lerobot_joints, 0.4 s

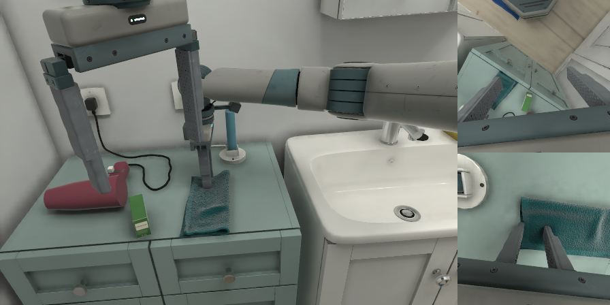R joints 70 33 -69 61 73 -91 -17, 744 -328 18, -3 3 -100, -66 75 4, 38. L joints 106 10 -84 98 107 -96 89, 519 -53 312, 0 0 -100, 0 100 0, 128. Torso joints 710. Camera 227 117 500, 60 -62 -51, -74 -67 -6
{"right_j1.pos": 70.1, "right_j2.pos": 32.9, "right_j3.pos": -68.6, "right_j4.pos": 60.7, "right_j5.pos": 72.7, "right_j6.pos": -91.0, "right_j7.pos": -16.7, "right_grip.pos": 30, "left_j1.pos": 106.4, "left_j2.pos": 10.0, "left_j3.pos": -84.5, "left_j4.pos": 97.7, "left_j5.pos": 107.1, "left_j6.pos": -95.9, "left_j7.pos": 89.4, "left_grip.pos": 100, "t1.pos": 710.3}

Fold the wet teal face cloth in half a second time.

{"right_j1.pos": 69.3, "right_j2.pos": 33.4, "right_j3.pos": -68.6, "right_j4.pos": 63.0, "right_j5.pos": 72.5, "right_j6.pos": -91.0, "right_j7.pos": -15.1, "right_grip.pos": 14, "left_j1.pos": 106.4, "left_j2.pos": 10.0, "left_j3.pos": -84.5, "left_j4.pos": 97.6, "left_j5.pos": 107.1, "left_j6.pos": -95.9, "left_j7.pos": 89.4, "left_grip.pos": 100, "t1.pos": 710.1}
